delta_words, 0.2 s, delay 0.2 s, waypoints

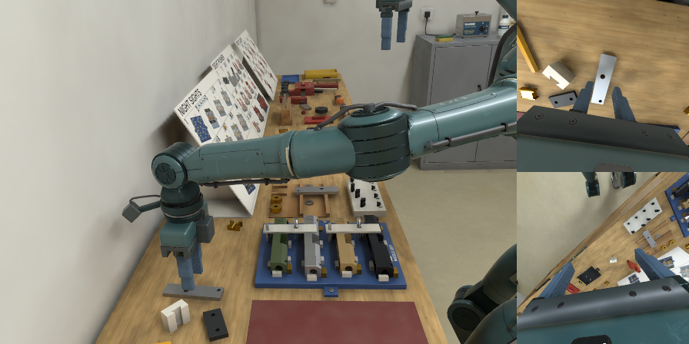R 323 169 1128, 0 100 0, -54 0 -84, 110. L -143 473 637, 0 100 0, 19 0 98, 36. Base. Camera 510, -2 41 91, 100 6 0

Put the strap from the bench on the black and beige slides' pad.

R right 0 L down 22 near 2 tipaway 0 close 1 B500500500
